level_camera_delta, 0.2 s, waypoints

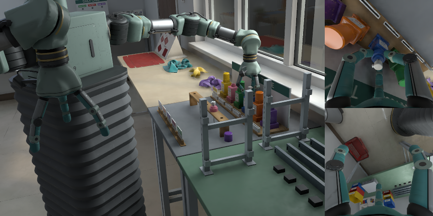R -231 287 632, 0 100 0, 65 0 76, 142, tips 0 -82 147, 71 41 147, -71 41 147. L 357 519 1398, 0 100 0, -99 0 11, 28, tips 0 22 146, 20 -11 146, -20 -10 146. Base. Camera 620, -3 37 93, 100 9 0

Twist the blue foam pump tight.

R500500500500500500500 L496500499501512495485t500481490i473514484m526513485 B500500500
